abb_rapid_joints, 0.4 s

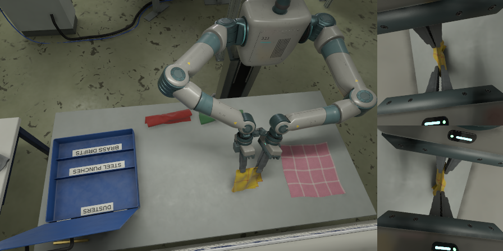R joints 106 43 -120 116 61 -57 -9, 669 -218 993, 49 6 -87, 87 4 50, 2. L joints 89 6 -99 94 57 -68 5, 674 -137 978, 49 -22 -84, -87 -3 -49, 7. Torso joints 754. Base. Camera 943 -543 2045, -45 8 -89, 11 99 4
T_ROB_R: MoveAbsJ [106.0,43.1,-120.1,115.7,60.8,-57.5,-9.3], vmax, fine, tool0;
T_ROB_R: g_MoveTo 2.1;
T_ROB_L: MoveAbsJ [88.8,5.9,-99.5,93.9,56.6,-68.2,5.4], vmax, fine, tool0;
T_ROB_L: g_MoveTo 7.0;
Set_torso [754.3];
Set_base [0.0,0.0,0.0];

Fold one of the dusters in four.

T_ROB_R: MoveAbsJ [105.0,44.5,-120.0,120.2,57.7,-59.5,-4.9], vmax, fine, tool0;
T_ROB_R: g_MoveTo 0.3;
T_ROB_L: MoveAbsJ [88.2,6.2,-100.0,97.9,55.1,-69.8,7.9], vmax, fine, tool0;
T_ROB_L: g_MoveTo 7.8;
Set_base [-0.1,0.0,0.0];
